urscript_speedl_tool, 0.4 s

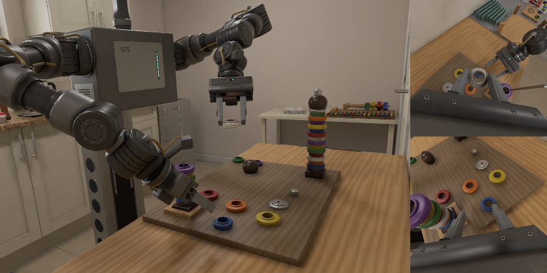R -25 296 634, 59 70 40, 56 0 -83, 60. L 58 123 716, -6 69 -72, -100 0 9, 44. Camera 379, -1 22 97, 100 5 0

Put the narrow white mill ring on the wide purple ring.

speedl(in_tool([0.011, 0.054, 0.083, 0.01, 0.00, 0.00]), a=5) # right
rq_move(117) # right
speedl(in_tool([0.092, 0.189, -0.084, -0.16, -0.01, 0.17]), a=5) # left
rq_move(176) # left
